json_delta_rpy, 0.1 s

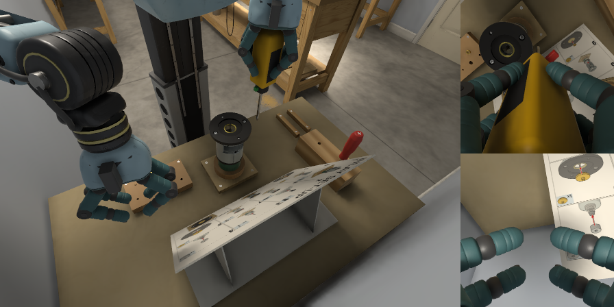R 433 -412 1095, 27 -13 -95, 44 90 0, 18, tips 19 -17 109, 19 17 109, -19 17 109, -19 -18 109. L 379 -81 1188, 0 -1 -100, 77 63 -1, 15, tips 20 14 129, 19 -17 130, -19 -19 130, -19 17 130. Base. Camera 631 -408 1442, -43 42 -80, 67 74 2

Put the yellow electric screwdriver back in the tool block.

{"right": {"position": {"x": -0.2, "y": -0.4, "z": -0.1}}, "left": {"position": {"x": 10.3, "y": 18.4, "z": -7.3}, "rotation": {"roll": 0.2, "pitch": -0.1, "yaw": -0.5}, "grip": 0.01}}
